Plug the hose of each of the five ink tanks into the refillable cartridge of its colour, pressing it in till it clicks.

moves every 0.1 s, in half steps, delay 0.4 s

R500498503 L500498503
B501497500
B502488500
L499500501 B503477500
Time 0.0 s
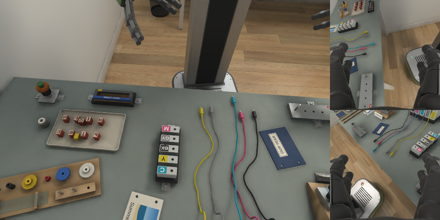C557 R497594379565557450430518431126t518426647i518574647m482574647r482426647e523560450 L622603379416554501518525595126t518574647i518426647m482426647r482574647e635558443

B505466499
B507456499
B509448499
B509444499
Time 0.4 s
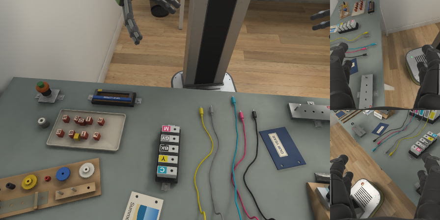C557 R494593379565557450430517431126t518426647i518574647m482574647r482426647e518559449 L619603379415553501517526595126t518574647i518426647m482426647r482574647e630558442

B509442499
B509443499
R505498503 B509445500
B508450500
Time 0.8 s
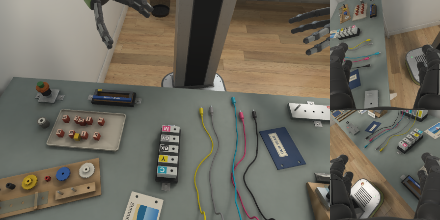C557 R471594374565557449430518431126t518426647i518574647m482574647r482426647e497560444 L596602373416554501518525595126t518574647i518426647m482426647r482574647e608558437

B507457499
B505467499
B503477499
B502488500
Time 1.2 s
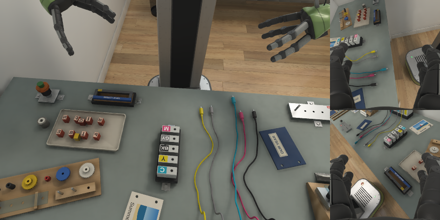C557 R447594368565557449430518431126t518426647i518574647m482574647r482426647e473560439 L572602368416554502518525595126t518574647i518426647m482426647r482574647e585558432

hold
hold
hold
hold
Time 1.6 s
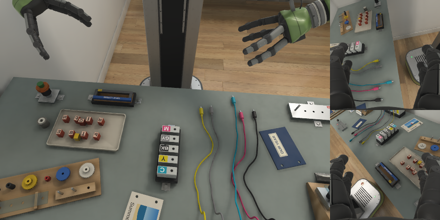C557 R435594366565557449430518431126t518426647i518574647m482574647r482426647e463560437 L560602365416554502518525595126t518574647i518426647m482426647r482574647e574558429

hold
hold
hold
hold
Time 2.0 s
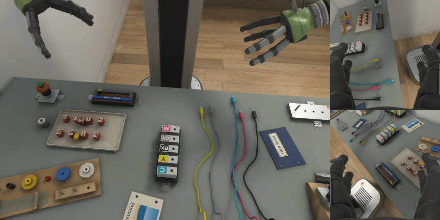C557 R437594366565557449430518431126t518426647i518574647m482574647r482426647e463560436 L562603366416554502518525595126t518574647i518426647m482426647r482574647e574558429

hold
hold
hold
hold
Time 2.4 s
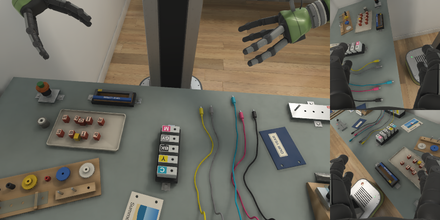C557 R436594366565557449430518431126t518426647i518574647m482574647r482426647e462560436 L561603366416554502518525595126t518574647i518426647m482426647r482574647e574558429

hold
hold
L500500500501500499500t500499500i500501500m500501500r500499500
L508502488511496498500t500494500i500506500m500506500r500494500
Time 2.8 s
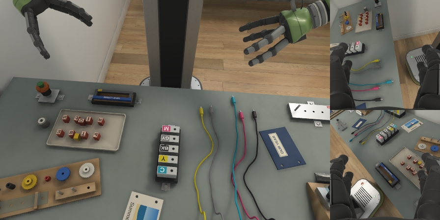C557 R437594366565557449430518431126t518426647i518574647m482574647r482426647e462560436 L561603366416554502518525595126t518574647i518426647m482426647r482574647e574558429

L517504474524490494500t500488500i500512500m500512500r500488500
L524506460546482491500t500488500i500512500m500512500r500488500
L527510452559476488500t500491500i500511500m500511500r500489500
L527510452554474479500t500494500i500511500m500511500r500489500
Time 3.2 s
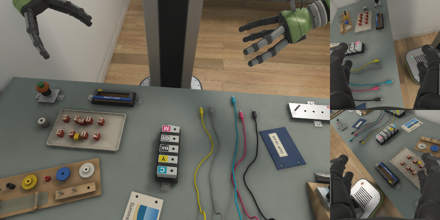C557 R436594366565557449430518431126t518426647i518574647m482574647r482426647e462560436 L562603364416555503517522596126t518572647i518428647m482428647r482572647e575558428

L524510458543472470500t500495500i500511500m500511500r500489500
L516508467533468465500t500495500i500511500m500511500r500489500
L513508475528466465500t500494500i500511498m500511498r500489498
L510510481530464468500t500493500i500511494m500511494r500489494e490506495
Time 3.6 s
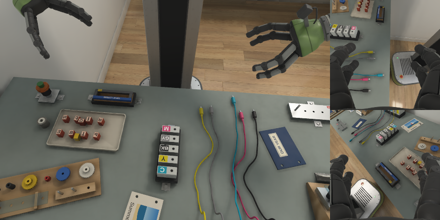C557 R437594366565557449430518431126t518426647i518574647m482574647r482426647e463560436 L568605355421560512502483599100t518559647i518442647m482442647r482558647e581553414

L507512483533462471500t500492500i500512489m500512489r500488489e492502491
L504512489532462469500t500491498i500512486m500512486r500488486e488498495
L502512493529462469500t500491494i500504493m500504493r500496493e486496499
L496514498534464472500t500491491i500504494m500504494r500496494e488494489
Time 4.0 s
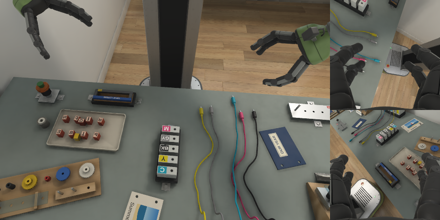C557 R436594366565557449430518431126t518426647i518574647m482574647r482426647e463560436 L571608348435575511471462588079t518552647i518457645m482457645r482543645e580553411

L494514502538464474500t500491488
L493516507533462471500t500489491i500503499m500503499r500497499
L490518509525462467500t500485497i500515494m500515494r500485494
L488518513516464467500t500501500i500500499m500500499r500500499
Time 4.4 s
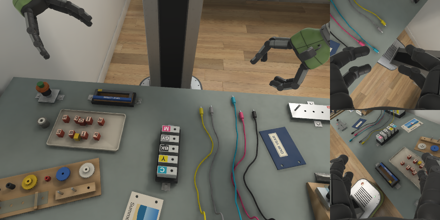C557 R436594366565557449430518431126t518426647i518574647m482574647r482426647e463560436 L572612346449585515440452564057t518540642i518467633m482467633r482533633e578552409

L488520516509466465500t500501497i500499499m500499499r500501499
L486522518502466463500t500504497i500493502m500493502r500507502
Re500498500 L485522519497464463500t500500497e470528551
L483524520489464464500
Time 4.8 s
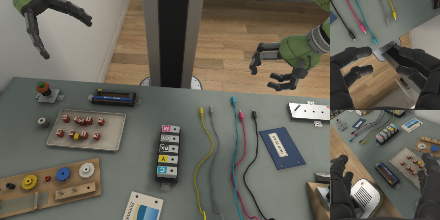C557 R436594366565557449430518431126t518426647i518574647m482574647r482426647e463560436 L570616348464591520415459534034t518527635i518476629m482476629r482524629e574551410

L485526519484468466500t500500499
L489520515483476475500
L492514512485482484500
L497508508491490490500
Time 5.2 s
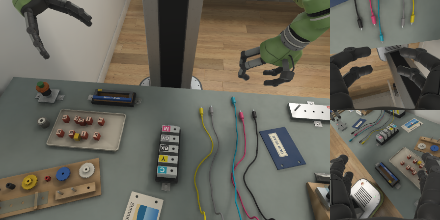C557 R436594366565557449430518431126t518426647i518574647m482574647r482426647e463559436 L568621351486598511401485509045t518531631i518470631m482470631r482530631e567556421

hold
hold
hold
hold
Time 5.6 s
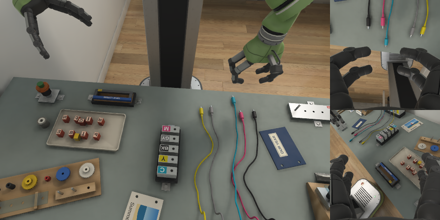C557 R436594366565557449430518431126t518426647i518574647m482574647r482426647e462559436 L566625353500600500400500495045t518531631i518470631m482470631r482530631e565559430

hold
L501500504
hold
hold
hold
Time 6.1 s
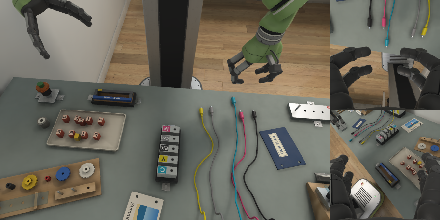C557 R436594366565557449430518431126t518426647i518574647m482574647r482426647e462559436 L566625353500600500400500495045t518531631i518470631m482470631r482530631e565559430

R501502501 L503502503
R501514501e500518500 L503514503e500526500
R500530503e500534500 L500530503e500544500
R500544503e500548500 L500544503e500552500
R501552501e500554500 L500552500e500552500
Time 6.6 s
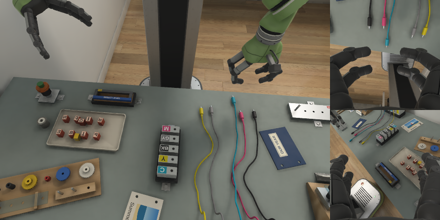C557 R436594366565557449430518431126t518426647i518574647m482574647r482426647e462559436 L566625353500600500400500495045t518531631i518470631m482470631r482530631e565559430

R501558501e500556500 L501558501e500554500
R501556501e500552500 L500554500e500550500
R500552503e500548500 L501552501e500548500
R500540503e500544500 L501540501e500544500
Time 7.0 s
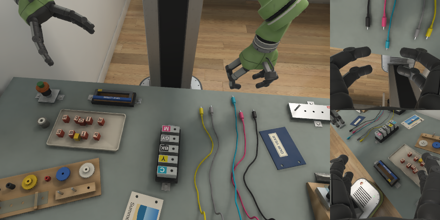C557 R436604366565557449430518431126t518426647i518574647m482574647r482426647e462569436 L566635354500600500400500495045t518531631i518470631m482470631r482530631e565570431

R500526503e500536500 L500526503e500538500
L500510503
hold
hold
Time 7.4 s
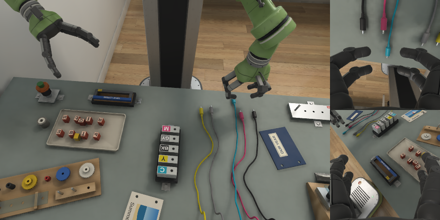C557 R436615366565557449430518431126t518426647i518574647m482574647r482426647e462580436 L566646353500600500400500495045t518531631i518470631m482470631r482530631e565580430

hold
R501500501
L500500500
L491494492497506500500
